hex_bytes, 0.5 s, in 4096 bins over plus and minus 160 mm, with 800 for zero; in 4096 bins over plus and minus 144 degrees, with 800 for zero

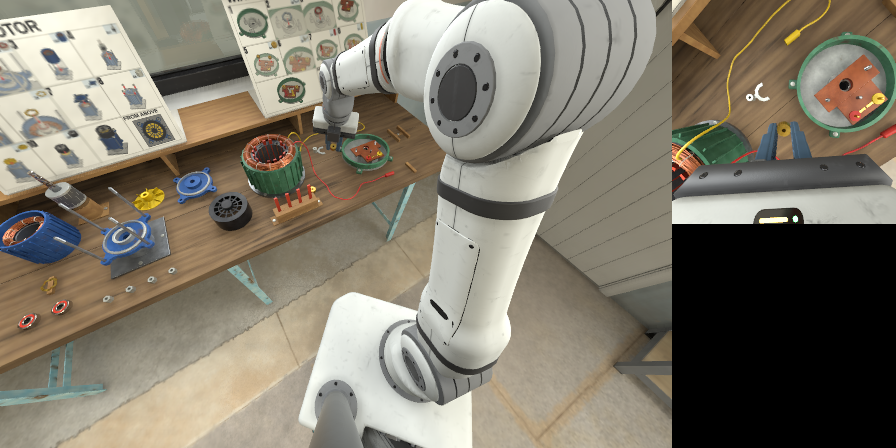R -8 439 556, -7 96 28, 99 11 -11, 18. Camera 1316, 0 84 54, 100 0 0

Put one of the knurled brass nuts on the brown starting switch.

92BA367FE80880F597FFF
